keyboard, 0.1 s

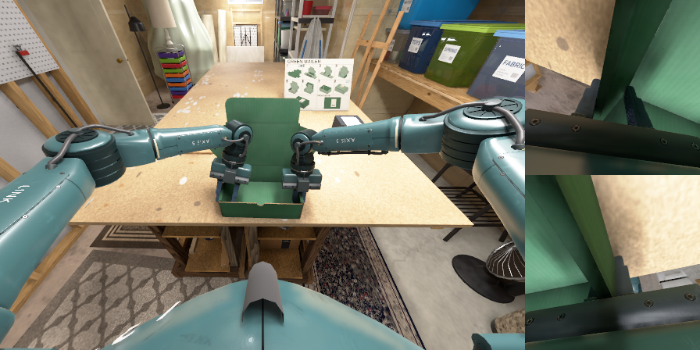R 113 455 347, 0 96 -28, 100 -1 -3, 9. L -116 428 353, -25 91 -33, 97 25 -3, 36. Base. Head 0 43. Camera 472, 0 68 73, 100 0 0

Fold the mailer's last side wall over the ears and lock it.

R> x9 L> k1 l3 x10
